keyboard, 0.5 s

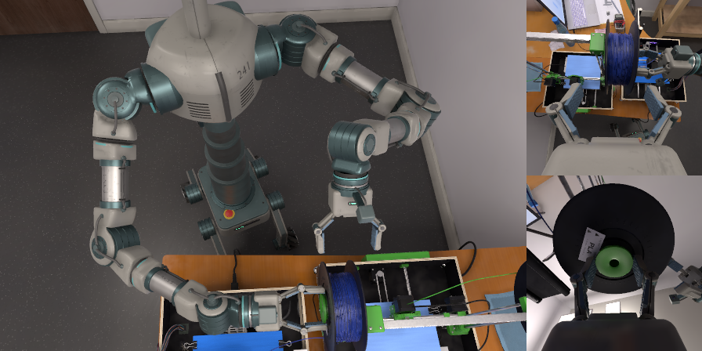R 110 865 94, 100 0 5, -4 -32 94, 59. L 161 773 194, 4 70 -71, -100 0 -6, 96. Base. Camera 2009, -1 91 42, 100 1 0

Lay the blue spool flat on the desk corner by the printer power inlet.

R> f2 k41 l2 x8
